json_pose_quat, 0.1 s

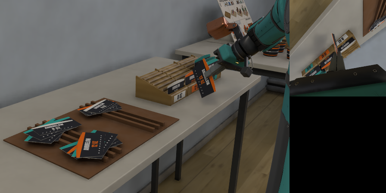R 403 -473 103, 73 -3 -68, 37 86 36, 0. Camera 16 602 430, 48 -81 -34, -86 -51 2
{"arm": {"position": [0.403, -0.473, 0.103], "rotation": [0.387, 0.252, 0.882, 0.091], "gripper": 0.000}}

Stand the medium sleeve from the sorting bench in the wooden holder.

{"arm": {"position": [0.427, -0.496, 0.122], "rotation": [0.307, 0.078, 0.949, 0.012]}}
